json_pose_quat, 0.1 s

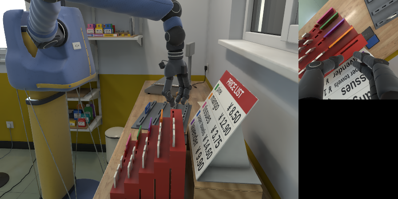R 818 -436 269, 4 6 -100, 55 83 7, 25, tips 0 -25 176, 15 23 178, -15 23 178. Base. Camera 950 -1421 586, -23 92 -30, 97 24 -1
{"arm": {"position": [0.818, -0.436, 0.269], "rotation": [0.010, 0.290, 0.956, 0.033], "gripper": 0.025, "thumb": [0.000, -0.025, 0.176], "index": [0.015, 0.023, 0.178], "middle": [-0.015, 0.023, 0.178]}, "base": [0.000, 0.000, 0.000]}

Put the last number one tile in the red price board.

{"arm": {"position": [0.817, -0.412, 0.266], "rotation": [0.007, 0.214, 0.976, 0.034], "middle": [-0.015, 0.023, 0.177]}}
